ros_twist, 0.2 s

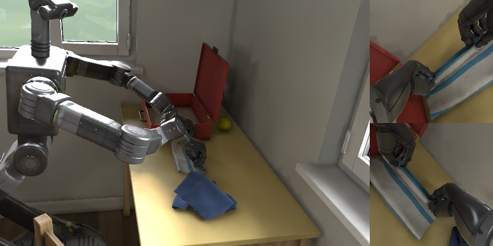R 597 -84 32, 10 4 -99, 94 33 11, 0, tips 16 51 120, 22 61 127, 3 55 125, -13 51 122, -28 53 109. L 599 82 33, 11 -2 -99, -98 14 -11, 0, tips 17 -51 120, 22 -61 127, 4 -54 125, -13 -51 122, -27 -53 109. Base. Camera 225 -1331 818, 22 88 -43, 97 -21 8

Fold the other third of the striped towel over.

right_twist: {linear: {x: -0.002, y: -0.004, z: -0.003}, angular: {x: 0.00, y: 0.01, z: 0.01}}
right_gripper: {position: 0.000}
right_thumb: {thumb_x: 0.000, thumb_y: 0.000, thumb_z: 0.000}
right_index: {index_x: 0.000, index_y: 0.000, index_z: 0.000}
right_middle: {middle_x: 0.000, middle_y: 0.000, middle_z: 0.000}
right_ring: {ring_x: 0.000, ring_y: 0.000, ring_z: 0.000}
right_little: {little_x: 0.000, little_y: 0.000, little_z: 0.000}
left_twist: {linear: {x: -0.002, y: -0.003, z: -0.004}, angular: {x: 0.02, y: 0.02, z: 0.00}}
left_gripper: {position: 0.000}
left_thumb: {thumb_x: 0.000, thumb_y: 0.000, thumb_z: 0.000}
left_index: {index_x: 0.000, index_y: 0.000, index_z: 0.000}
left_middle: {middle_x: 0.000, middle_y: 0.000, middle_z: 0.000}
left_ring: {ring_x: 0.000, ring_y: 0.000, ring_z: 0.000}
left_little: {little_x: 0.000, little_y: 0.000, little_z: 0.000}
cmd_vel: {linear: {x: 0.000, y: 0.000}, angular: {z: 0.00}}
